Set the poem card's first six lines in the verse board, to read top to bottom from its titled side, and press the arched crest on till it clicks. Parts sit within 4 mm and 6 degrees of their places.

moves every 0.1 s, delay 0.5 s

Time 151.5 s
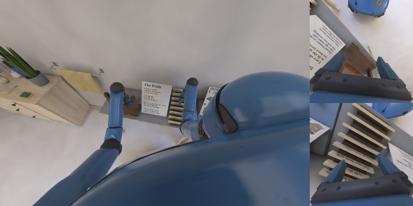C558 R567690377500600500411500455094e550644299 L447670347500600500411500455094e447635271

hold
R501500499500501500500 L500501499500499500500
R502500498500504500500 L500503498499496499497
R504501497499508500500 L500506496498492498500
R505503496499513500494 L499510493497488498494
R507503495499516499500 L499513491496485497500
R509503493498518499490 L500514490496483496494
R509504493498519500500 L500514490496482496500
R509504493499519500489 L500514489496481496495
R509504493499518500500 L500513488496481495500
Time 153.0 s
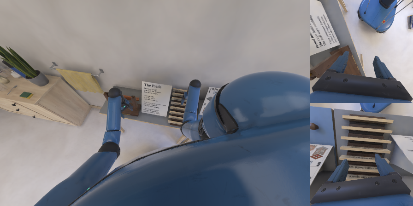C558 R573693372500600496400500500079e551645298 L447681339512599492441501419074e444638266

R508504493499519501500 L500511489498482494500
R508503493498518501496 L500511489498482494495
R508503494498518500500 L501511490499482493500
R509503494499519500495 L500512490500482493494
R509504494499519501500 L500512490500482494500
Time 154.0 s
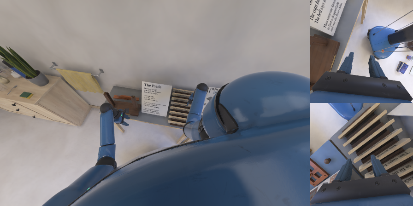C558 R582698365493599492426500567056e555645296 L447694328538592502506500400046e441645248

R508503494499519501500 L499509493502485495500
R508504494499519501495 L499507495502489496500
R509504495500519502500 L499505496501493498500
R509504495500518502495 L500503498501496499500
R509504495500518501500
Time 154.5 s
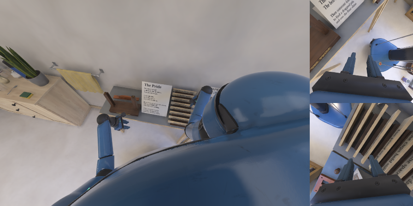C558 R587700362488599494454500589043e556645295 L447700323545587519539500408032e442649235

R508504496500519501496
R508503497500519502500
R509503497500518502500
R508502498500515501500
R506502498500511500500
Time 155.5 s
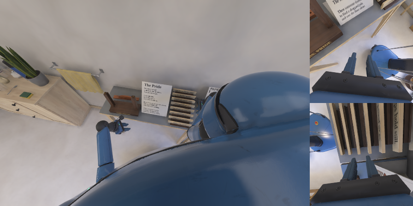C558 R596704357481598504519500598029e559646291 L446703321546585527550500413032e444649229

hold
B503502500
B509507502
L499500500 B517513503
R497499501500500500500 B524518504
B529521505
B531523506
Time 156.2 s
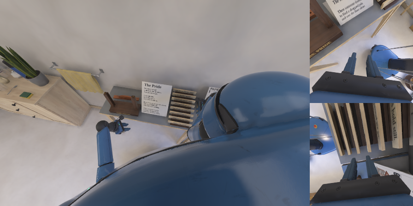C558 R596704357481598504523500597029e559646291 L446703321546585527550500413032e443649230

B530522505
B527520504
B520515503
B512509502
hold
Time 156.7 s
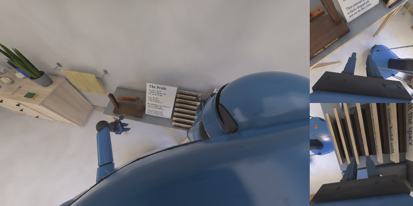C558 R596704357481598505523500597029e557646292 L446703321546585527550500413032e442649230

hold
R502507499 B500500500
R501515500
R498523500
R498527501
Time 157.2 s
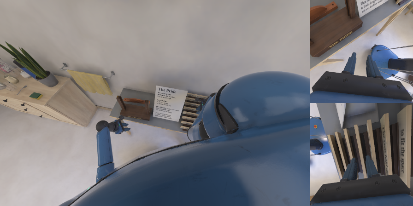C558 R597704357481598504523500597029e561646290 L447703321546585527550500413032e445649229

R499526500
R500521500500500500471
R501514499
R501507499
R500504498500500500500
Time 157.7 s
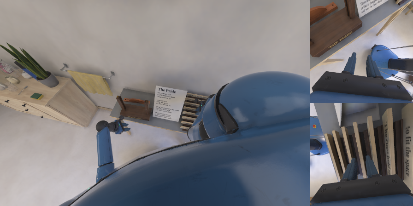C558 R596712357481598504523500597029e560646291 L446703321546585527550500413032e444649229

hold
hold
hold
hold
hold
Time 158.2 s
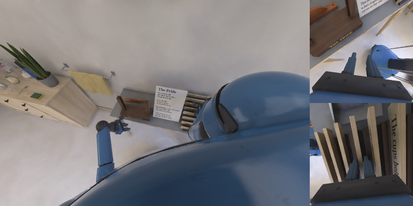C558 R596720358481598505523500597011e560645293 L446703321546585527550500413032e444650230

R499497499
R500489499
R500476496500496500500
R499467491500492500500
R490463486499489500500
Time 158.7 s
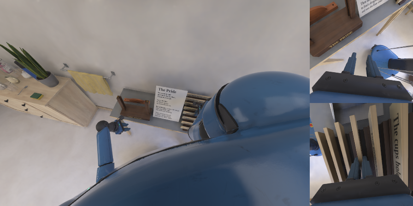C558 R597719358481598505523500597011e561645293 L446703321546585527550500413032e444649230

R479464485499487500500
R467469493500490500500
R456474502
R451479507
R450482511500502501500
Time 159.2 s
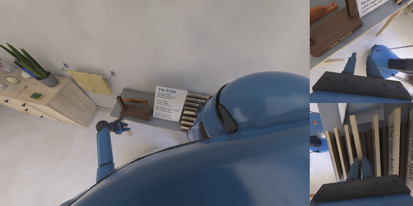C558 R594706354481598503513500599011e557647288 L446703321546585527550500413032e444649229

R450483512501503501500
R450483513501504501500
R449484513501504501500
R449484513501504501500
R450485513501504501500
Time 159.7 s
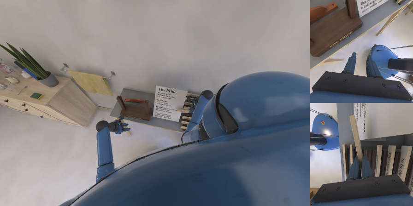C558 R572693355481598501505500600011e549649283 L446703321546585527550500413032e444649229

R450485514501504501500
R449485514501503501500
R449485513501503501500
R448485513501503501500
R448486512500503501500
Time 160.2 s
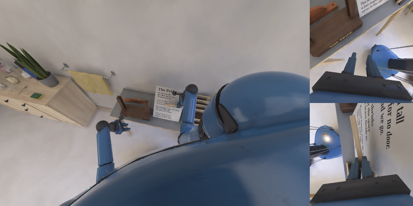C558 R545684362481598504512498599011e545649283 L446703321546585527550500413032e444649229

R448486511
R448486509500502501500
R448485508
R448485506500500500500
R448486504
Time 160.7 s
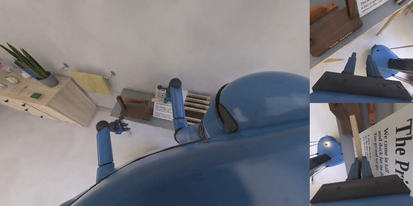C558 R517676369481598506518497598011e539647291 L446703321546585527550500413032e444649229

R448487503
R448488501499499501500
R448490498
R449494496
R453498495499500501500
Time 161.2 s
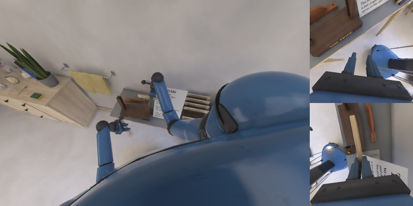C558 R488669373482598506519497598011e528643302 L446703321546585527550500413032e444649229

R465503496
R479508497
R491508498
R498505499
R501502500
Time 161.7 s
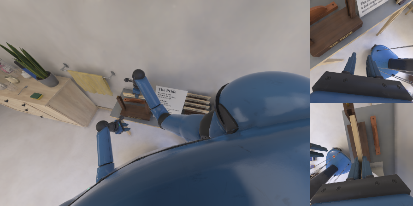C558 R460665372481598504519499598011e515636308 L446703321546585527550500413032e444649229

hold
hold
hold
R499503501499500500500
R497507502
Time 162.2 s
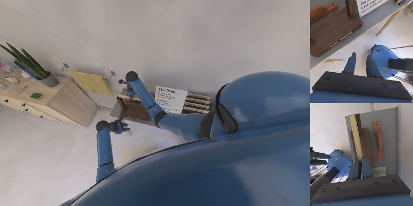C558 R454668371480598504519499598011e512635308 L446703321546585527550500413032e444649229

R498509501
R499511500
R500514500
R500519500
R501529500
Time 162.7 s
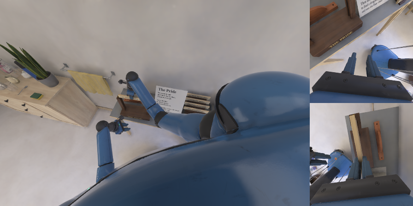C558 R454670372480598503519500598011e512635309 L446703321546585527550500413032e444649229

R501538500
R500544500
R500546500
R500547500
R500547500
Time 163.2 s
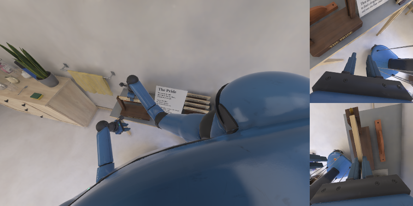C558 R454680372480598503519500598011e513636308 L446703321546585527550500413032e444650230

R500546500
R500543500
R500534500
R500523500
R500513500
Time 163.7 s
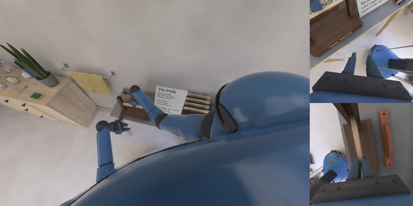C558 R454706372481598503519501598011e513636307 L446703321546585527550500413032e444649229

R500506500501500500517
hold
R500501499
hold
hold
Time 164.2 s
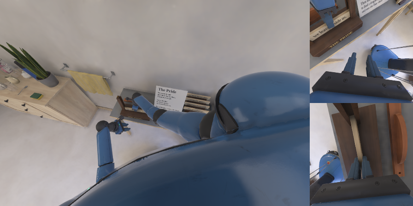C558 R454723372480598503519500598011e510632312 L446703321546585527550500413032e444649229

hold
hold
hold
R500493500
R500485500
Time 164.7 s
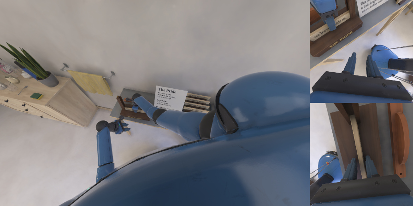C558 R454724372480598504519500598028e509632312 L446703321546585527550500413032e444649229

R500475501
R501466502
R503457504501501499500
R505450507502502498500
R511449509502503498500
R517451511503504498500
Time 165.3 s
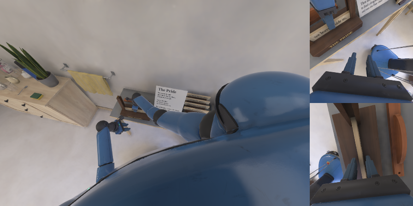C558 R454719372480598504519500598028e512634309 L446703321546585527550500413032e444649229

R524454510503504499500
R531457510504503500500
R536461509504503500500
R539464508504503500500
R541466509504503501500
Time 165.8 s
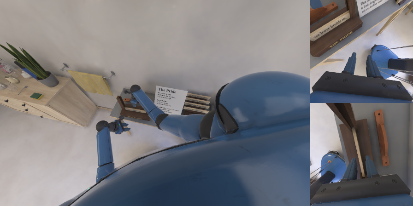C558 R457694375483598508522496597028e516638306 L446703321546585527550500413032e444649229

R543468511504502501500
R544471512504502501500
R545473513503503501500
R546476515503503500500
R547479516503502500500
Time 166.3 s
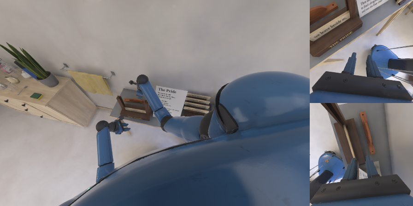C558 R476672380483597517528488595028e524641304 L446703321546585527550500413032e444649229

R549484516503501501500
R550488516502501501500
R550493516501501500500
R550498515
R551503513500500500500
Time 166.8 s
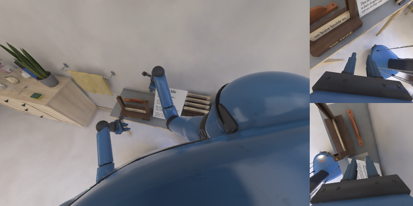C558 R500657387482595525533482593028e532641307 L446703321546585527550500413032e444649229

R551508510499499500500
R551512507498499500500
R550516504497499500500
R549520500497499499500
R548522497497498499500
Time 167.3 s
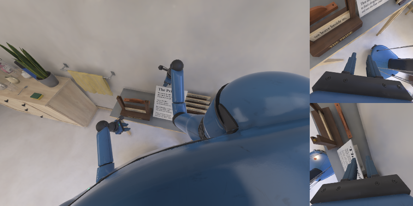C558 R528653395481594527534480592028e543639312 L446703321546585527550500413032e444649229

R547525495496498499500
R545526494496498499500
R545527493496498499500
R545528493496498499500
R544528492495498499500
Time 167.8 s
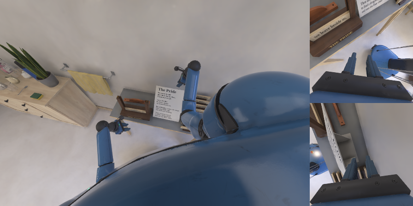C558 R555662397480595522532485594028e553638313 L446703321546585527550500413032e444649229

R544528492495498499500
R543528492496498499500
R540525493497498499500
R531520494497498499500
R522514496498498499500
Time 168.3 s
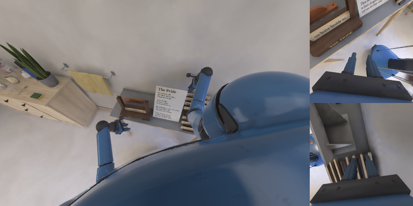C558 R581677394480597513527493596028e563635314 L446703321546585527550500413032e444649229

R513508497499499499500
R506503499
hold
hold
hold
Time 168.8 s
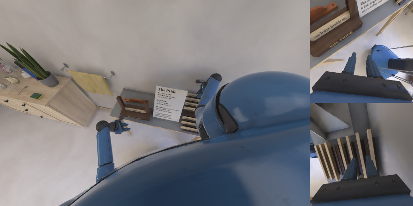C558 R601691390480598505523500597028e572629319 L446703321546585527550500413032e443649229

hold
R500507499
R501515498
R501523498
R500527499
R500526499
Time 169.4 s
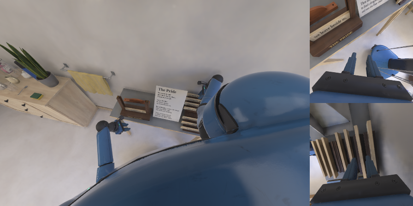C558 R604692390481598505523500597028e573629319 L446703321546585527550500413032e444649229

R500520500500500499472
R500513500
R500507500
hold
hold
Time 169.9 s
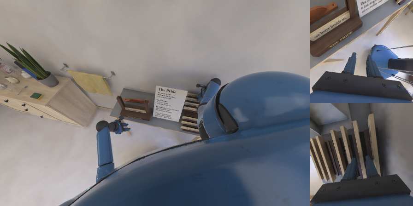C558 R604703389480598504523500597028e575627321 L446703321546585527550500413032e444649229

hold
hold
hold
hold
R501496500
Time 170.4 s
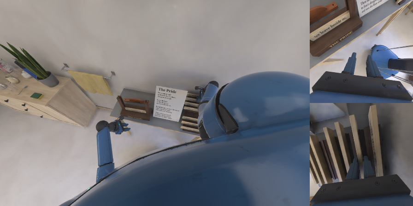C558 R604708389481598505523500597011e576626322 L447703321546585527550500413032e444650230

R500488500
R496475501
R489465501501500500500
R478461503502500500500
R467461505503500500500
R460464506504499499500
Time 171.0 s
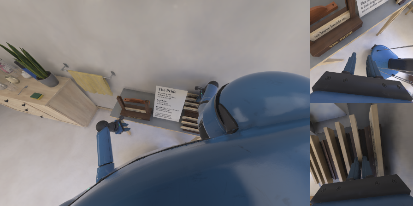C558 R604707389481598504523500597011e575627321 L446703321546585527550500413032e444649229

R457467507504499499500
R456469507504500500500
R455470506504500500500
R454472505504499500500
R454473505504499500500
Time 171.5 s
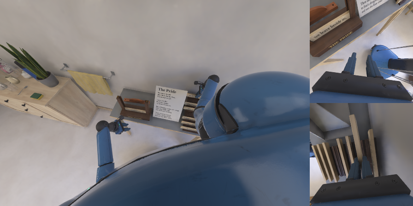C558 R593688391482598509523496597011e565635315 L446703321546585527550500413032e444650230

R453474505504500499500
R452475504504500499500
R452477504504500499500
R452478503504500500500
R451479502504500500500
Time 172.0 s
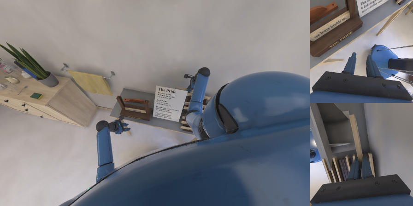C558 R569671394484597516522487597011e555638312 L446703321546585527550500413032e444649229

R450481500504500499500
R449484498503500500500
R449487496502500500500
R448491495
R448494492
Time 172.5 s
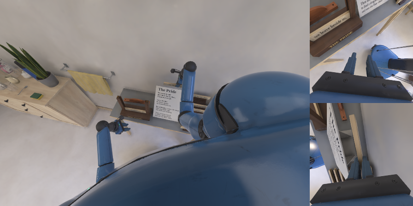C558 R542658397486596524522479595011e545639312 L446703321546585527550500413032e444649229

R448498489499500501500
R448501487498500502500
R449504484497500502500
R450507482496499502500
R451511480494499502500
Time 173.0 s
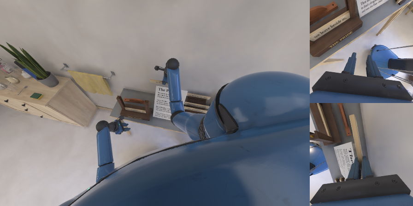C558 R514651395487595528522475594011e533638312 L446703321546585527550500413032e444649229

R452513479493499502500
R453514478492498502500
R454516477492498502500
R456517478492499502500
R461518479493499502500
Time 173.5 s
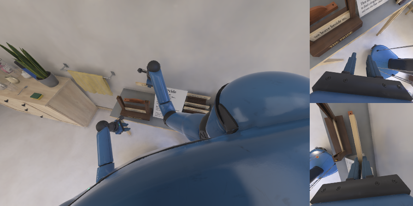C558 R485654387485596522522481596011e522637311 L446703321546585527550500413032e444649229

R472518485495499501500
R484516492497499501500
R494511496
R499507499
hold
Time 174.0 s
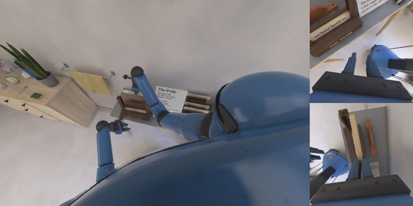C558 R460663375482598507520496598011e513635310 L446703321546585527550500413032e444649229

R501500500
hold
hold
R500503500
R501507501
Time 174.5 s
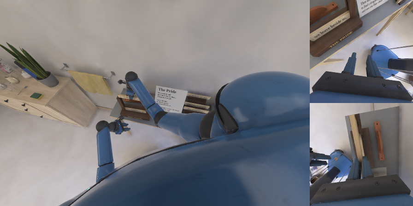C558 R453670371481598503519500598011e512635309 L446703321546585527550500413032e444649229

R501510501501500500500
R501513500
R500520499
R500527500
R500535500
